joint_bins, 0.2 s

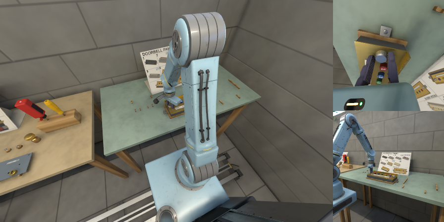R joints 4 22 -2 126 -8 37 47, 454 -39 63, 1 0 -100, 90 44 1, 31. Torso joints 475. Base. Camera 9 156 615, 57 -23 -79, -38 -93 0

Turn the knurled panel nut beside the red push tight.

144 127 150 131 115 127 61 111 128 128 128 128
